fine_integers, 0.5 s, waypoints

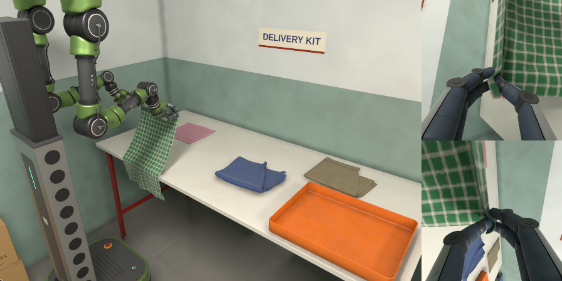R 508 -174 1099, 87 1 -50, 50 0 87, 0, tips 0 -4 144, 12 5 146, -12 3 147. L 507 113 1098, 73 -54 -42, -49 0 -87, 0, tips 0 3 145, 12 -4 147, -12 -4 147. Base. Camera -550 -1393 1704, 67 61 -43, 67 -75 -2
50758,-17411,109858,15744,15888,9244,0,0,-361,14437,1151,462,14640,-1152,258,14684,50686,11265,109844,-13838,19509,-14611,0,0,329,14519,1152,-374,14723,-1152,-356,14704,0,0,0

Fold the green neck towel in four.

51220,-17517,109635,15790,15911,9193,0,0,2203,12780,1151,-1645,13523,-1152,-1965,13465,51140,11316,109650,-13887,19539,-14585,0,0,-2344,12791,1152,1919,13412,-1152,1902,13443,73,-13,0
